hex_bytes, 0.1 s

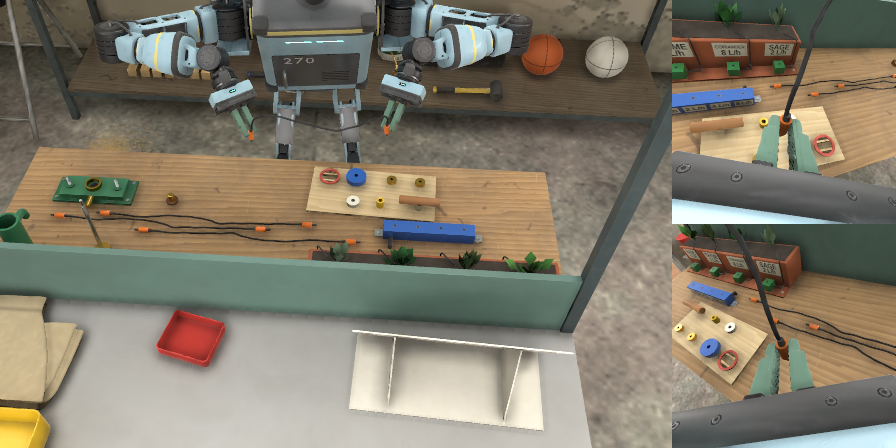R -233 1190 1310, 44 58 -68, -84 0 -54, 12. L 131 1185 1323, -38 57 -73, -89 0 46, 12. Base. Camera 1398, 0 77 64, 100 1 0

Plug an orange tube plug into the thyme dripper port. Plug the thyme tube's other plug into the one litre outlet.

800800800800800800FFF800800800800800800FFF8348E77F1
